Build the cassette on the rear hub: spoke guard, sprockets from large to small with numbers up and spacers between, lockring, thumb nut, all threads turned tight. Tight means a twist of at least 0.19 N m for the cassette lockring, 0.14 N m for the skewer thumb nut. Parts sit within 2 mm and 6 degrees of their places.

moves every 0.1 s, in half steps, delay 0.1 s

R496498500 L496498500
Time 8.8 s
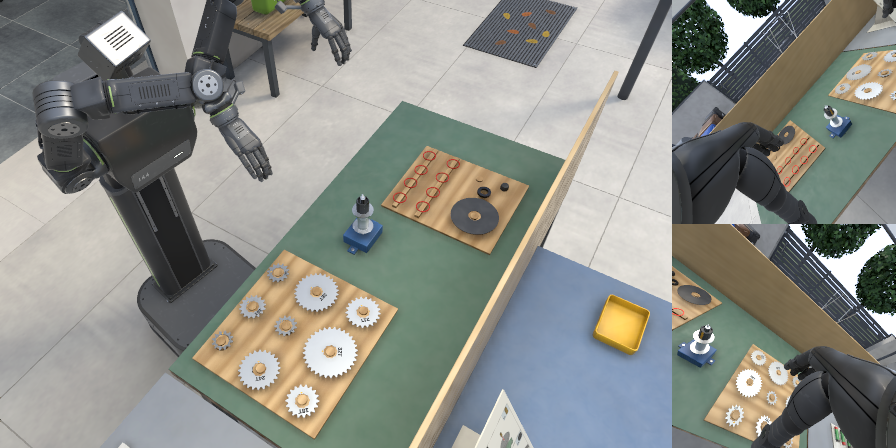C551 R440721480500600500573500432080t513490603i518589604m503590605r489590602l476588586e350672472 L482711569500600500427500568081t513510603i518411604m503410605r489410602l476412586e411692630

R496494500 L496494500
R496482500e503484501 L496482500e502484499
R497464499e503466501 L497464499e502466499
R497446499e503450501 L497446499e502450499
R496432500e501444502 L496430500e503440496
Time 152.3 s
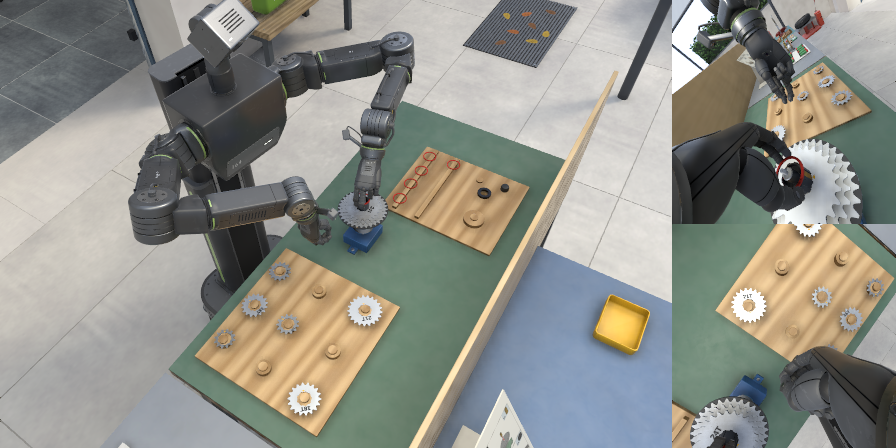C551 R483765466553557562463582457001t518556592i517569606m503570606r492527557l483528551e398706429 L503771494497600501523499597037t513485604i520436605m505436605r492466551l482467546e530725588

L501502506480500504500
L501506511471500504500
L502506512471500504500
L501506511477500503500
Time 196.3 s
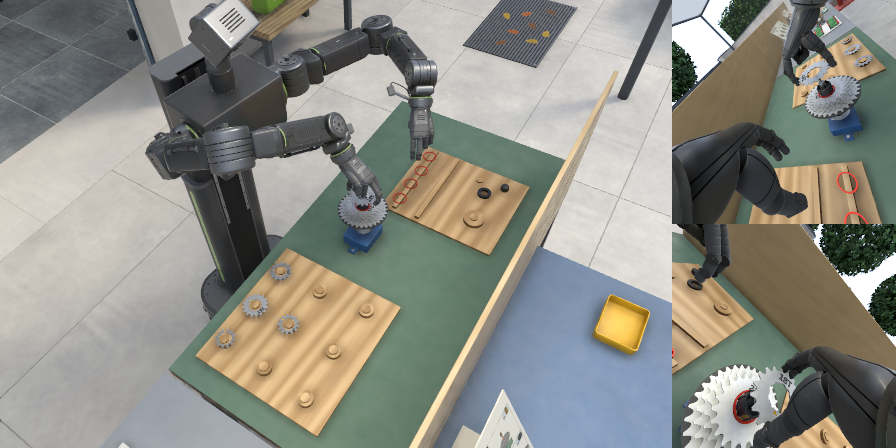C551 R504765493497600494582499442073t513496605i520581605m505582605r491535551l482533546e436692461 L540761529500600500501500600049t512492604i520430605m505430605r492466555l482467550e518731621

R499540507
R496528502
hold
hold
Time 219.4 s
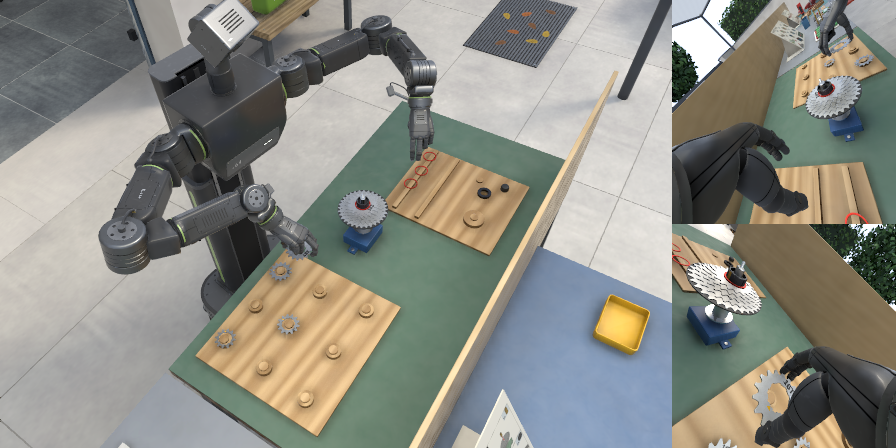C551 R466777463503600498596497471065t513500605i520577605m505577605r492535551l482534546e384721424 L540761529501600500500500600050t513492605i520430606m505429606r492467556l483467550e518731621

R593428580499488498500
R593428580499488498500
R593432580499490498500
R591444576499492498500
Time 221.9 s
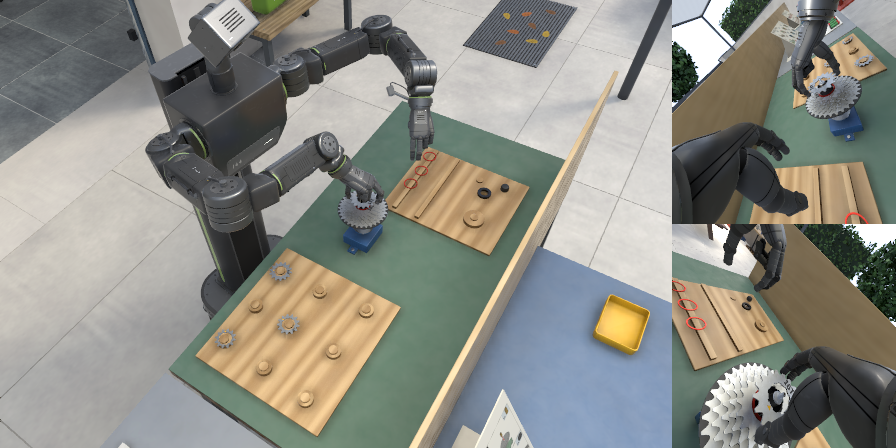C551 R504770494504600498598496480064t514500604i520576605m505577605r492535551l482534546e431714442 L540761529501600500500500600050t513492605i520430606m505429606r492467556l483467550e518730621

hold
hold
R497498499
Rt499504501
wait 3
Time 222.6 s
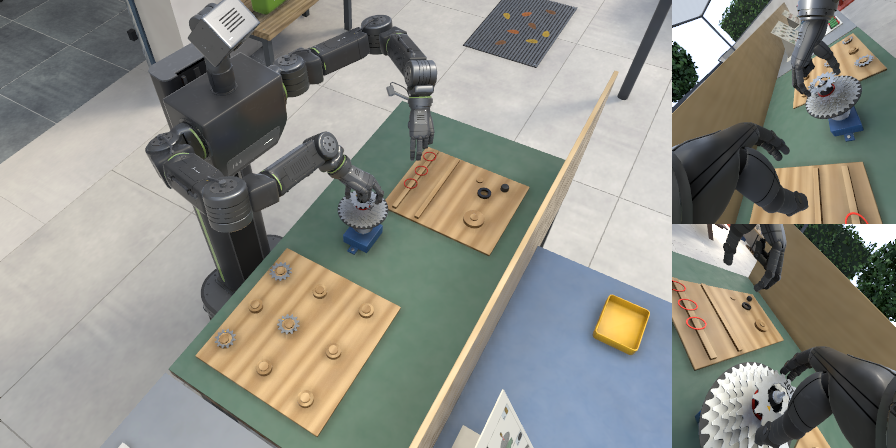C551 R504770494504600498598496480065t513499605i520576605m505577605r492535551l482534546e431713442 L540761529501600500500500600050t513492605i520430606m505429606r492467556l483467550e518730621

R496504502496498502500
R496510505495496503500
R497510504
R497508504
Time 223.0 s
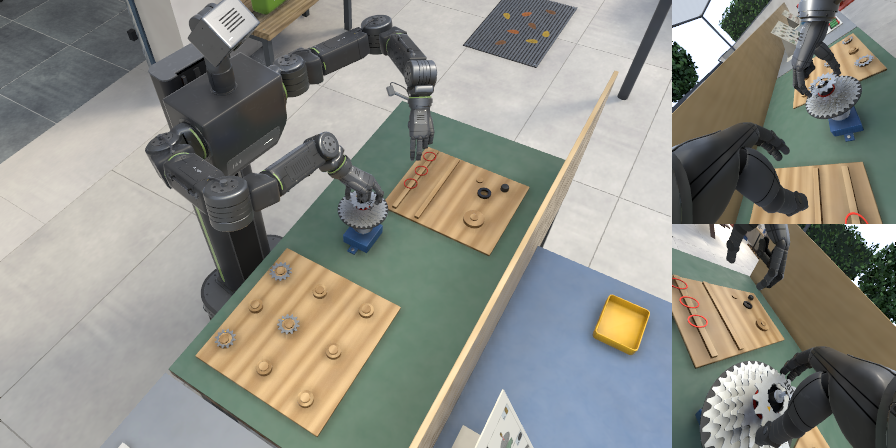C551 R504771494503600496598497481065t513499605i520576605m505577605r492535551l482534546e432714443 L540761529501600500500500600050t513492605i520430606m505429606r492467556l483467550e518730621

R496506502
hold
R496504500
hold
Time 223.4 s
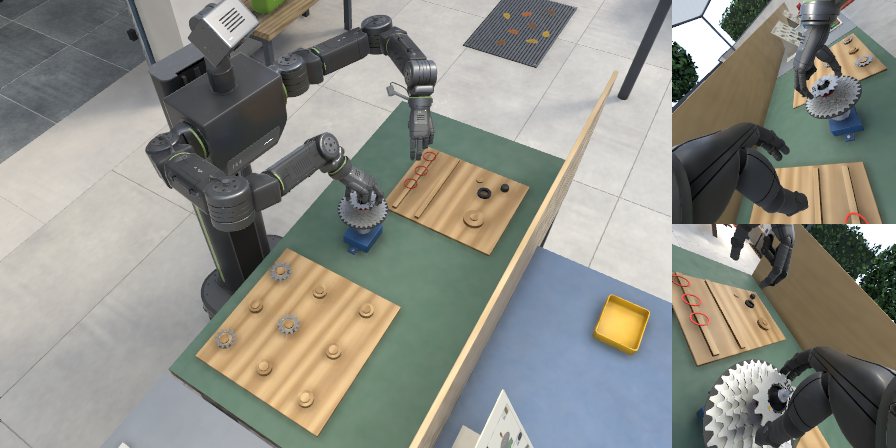C551 R504772494502600496598497482065t513499605i520576605m505577605r492535551l482534546e432714443 L540761529501600500500500600050t513492605i520430606m505429606r492467556l483467550e518730621

hold
R497500499
R497502499
R499502498
R498502501
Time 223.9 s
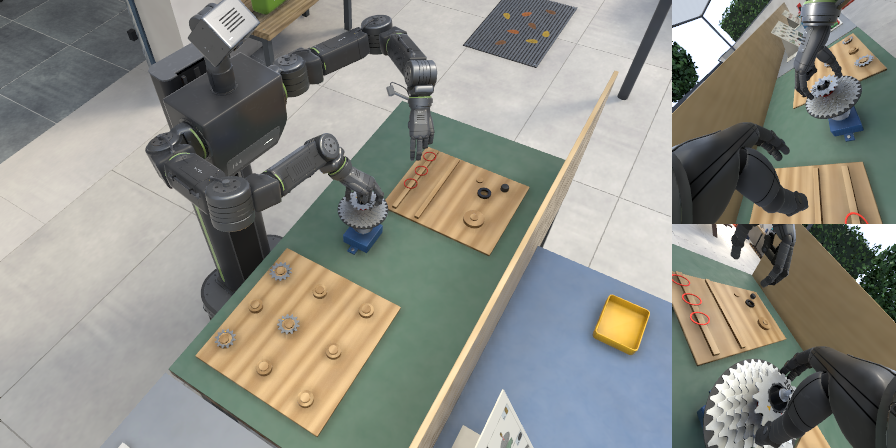C551 R504773494502600496598497482065t513499605i520576605m505577605r492535551l482534546e432714443 L540761529501600500500500600050t513492605i520430606m505429606r492467556l483467550e518730621

hold
R496500502
R494500501
hold
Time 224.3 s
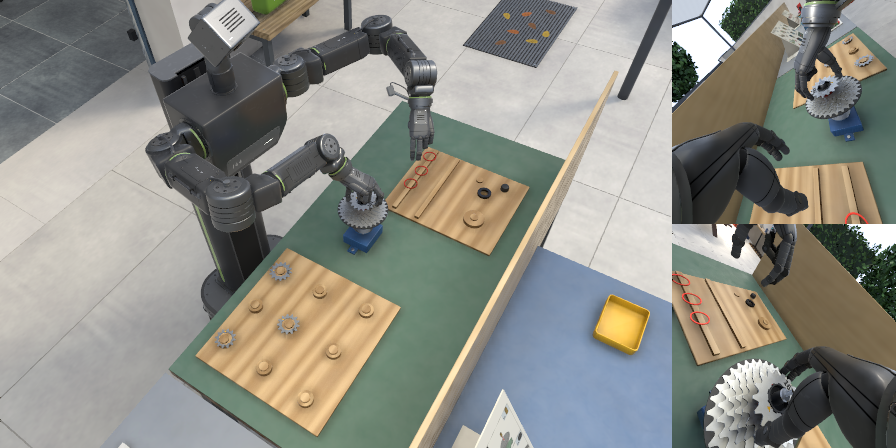C551 R504773495502600496598497482065t513499605i520576605m505577605r492535551l482534546e432714443 L540761529501600500500500600050t513492605i520430606m505429606r492467556l483467550e518730621

R496502497
R497506499
R497512499
hold
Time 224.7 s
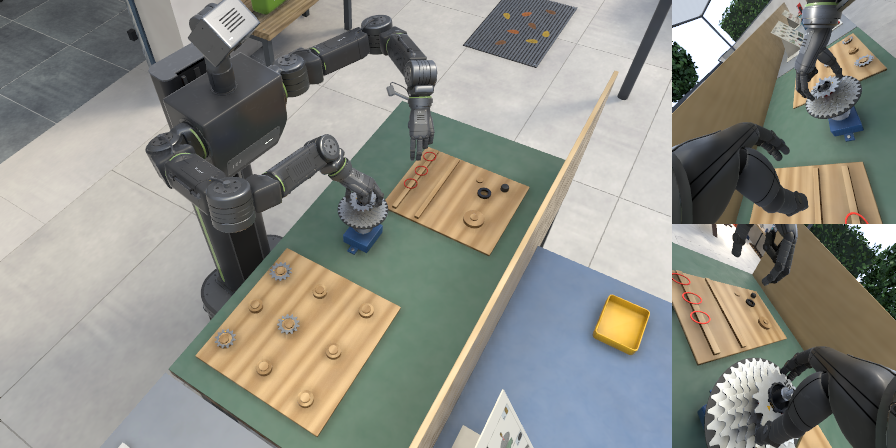C551 R504774494502600496598497482065t513499605i520576605m505577605r492535551l482534546e432715443 L540761529501600500500500600050t513492605i520430606m505429606r492467556l483467550e518730621

hold
hold
hold
Rt500503500i500498500m500499500 L497510504500496500500
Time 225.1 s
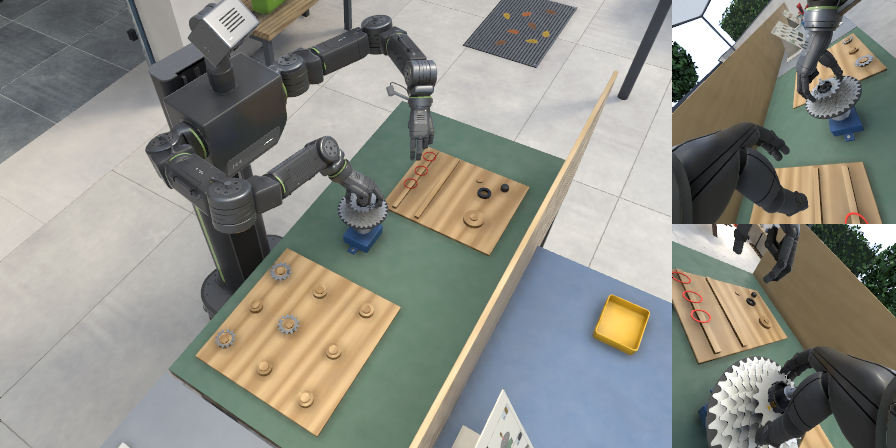C551 R504775494502600496598497482065t513499605i520576605m505577605r492535551l482534546e432715443 L540761529501600500500500600050t513492605i520430606m505429606r492467556l483467550e518730621

Rt500501500i500499500 L498526508500492500500
Rt500499500i500501500m500501500 L500550516500484500500
Rt500499500i500501500 L501570522497476499500
R496486500t500498500i500502500m500502500 L500592530497470499500
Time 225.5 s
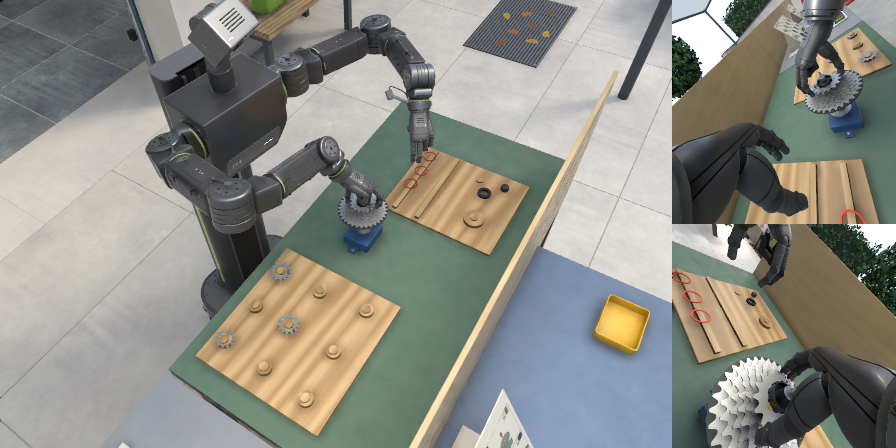C551 R504775494502600496598497482067t513498605i520577605m505578605r492535551l482534546e432716443 L540768531500600500493500600050t513492605i520430606m505429606r492467556l483467550e516732624

R497470499t500498500i500503500m500503500 L500608534497464499500
R497446499t500497500i500504500m500505500 L499618537497460499500
R496430497t500499500i500505500r500500502l500500501 L500620538497460499500
R489430479m500503500r500499503l500499502 L499612537497462499500
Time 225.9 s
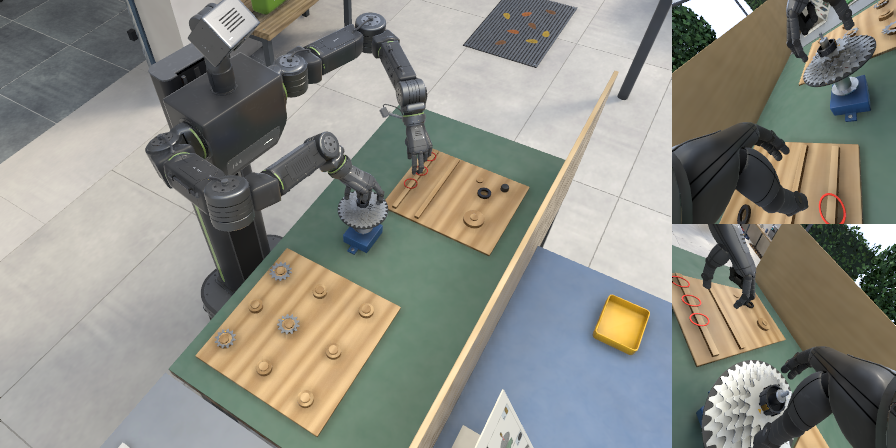C551 R504767494502600496598497482075t513495605i520583605m505583606r492535552l482534547e431712443 L541788537501600498470502595050t513492605i520430606m505429606r492467556l483467550e511734629

R477440458502502499500l500499502 L499600532497466499500
R465462426503504501500r500500502l500499502 L500580525499474498500
R453480400503506501500r500500502 L498558517499480498500
R447494383503506501500 L497534511
